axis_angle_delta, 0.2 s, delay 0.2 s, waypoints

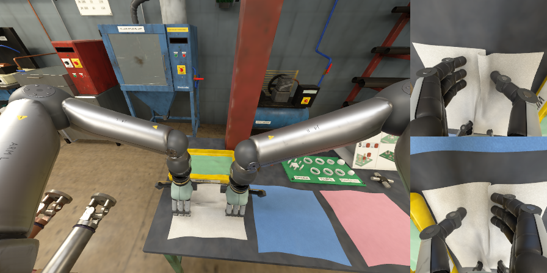R 426 -75 8, 9 1 -100, -100 -3 -9, 40, tips 0 -30 145, 23 28 146, 0 28 146, -23 28 146. L 404 118 9, -9 0 -100, 100 3 -9, 40, tips 0 29 145, 23 -28 147, 0 -28 146, -23 -28 147. Base. Head 6 37. Camera 141 9 562, 79 8 -61, 10 -100 0

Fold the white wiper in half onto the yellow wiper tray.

right position: 0.0 0.0 -0.2; rotation: 0.18 -0.88 -0.44 0.6; gripper: 4.0; thumb: 0.0 0.1 0.0; index: 0.0 0.2 0.0; middle: 0.0 -0.2 0.1; ring: 0.0 0.0 0.0
left position: -0.5 0.1 -0.2; rotation: 0.40 0.91 -0.11 0.6; gripper: 3.7; thumb: 0.0 -0.3 0.0; index: 0.0 0.1 -0.1; middle: 0.0 0.1 0.0; ring: 0.0 0.1 0.0
base: 0.0 0.0 0.0
head: -0.1 0.3
